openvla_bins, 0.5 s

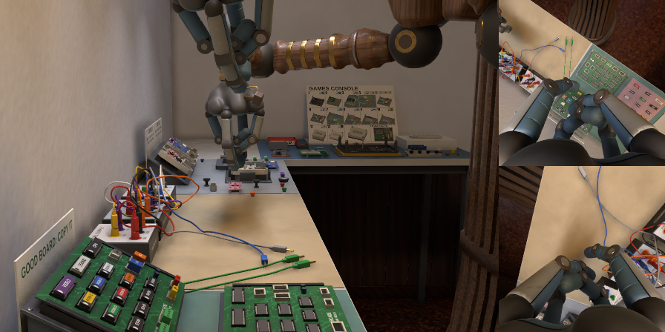R -27 -10 1293, 5 99 16, -96 0 28, 0, tips 0 21 148, 20 0 179, 0 -24 106, -20 0 179. L -12 -127 800, 21 86 47, 97 -11 -22, 0, tips 0 -20 148, 20 0 179, 0 24 107, -20 0 179. Base. Camera 383, 0 -98 -18

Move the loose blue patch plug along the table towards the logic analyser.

143 153 94 112 195 104 0 128 128 130 128 128 128 128 128 128 128 128 128 128 128 128 128 128 128 0 128 128 129 128 128 128 128 128 128 128 128 128 128 128 128
